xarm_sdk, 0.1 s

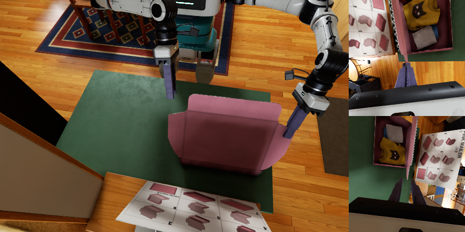R 595 54 331, 49 14 -86, 87 1 50, 28. L 630 469 246, 48 -10 -87, -87 -4 -48, 2. Base. Camera 986 180 903, -46 -15 -87, -22 97 -5
right.set_servo_cartesian([594.9, 53.8, 331.5, 150.0, -6.9, 94.8])
right.set_gripper_position(189)
left.set_servo_cartesian([629.8, 469.2, 245.8, -150.9, -6.3, -91.1])
left.set_gripper_position(16)
base.move(0.0, 0.0, 0.0)

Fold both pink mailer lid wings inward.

right.set_servo_cartesian([607.7, 59.3, 316.0, 150.1, -6.6, 95.1])
right.set_gripper_position(178)
left.set_servo_cartesian([630.6, 469.7, 245.3, -150.3, -6.2, -91.1])
left.set_gripper_position(20)
base.move(0.2, 0.0, 0.0)
